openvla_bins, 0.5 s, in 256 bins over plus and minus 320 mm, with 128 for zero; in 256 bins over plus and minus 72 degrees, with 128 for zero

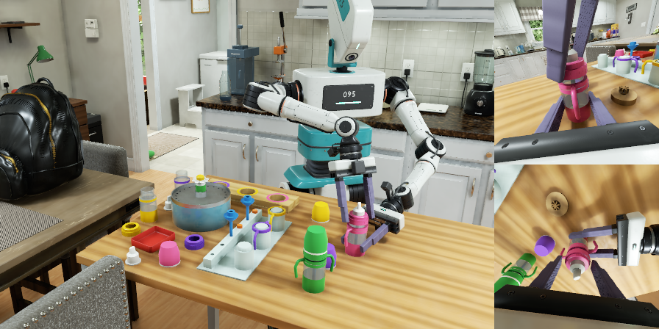R 320 149 1355, 12 99 -2, 95 -11 29, 72. L 315 231 1383, -72 47 -51, -66 -25 71, 56. Base. Camera 715, 0 -94 -33

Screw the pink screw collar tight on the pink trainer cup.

128 128 129 164 158 143 100 128 128 128 128 128 128 96 128 128 128
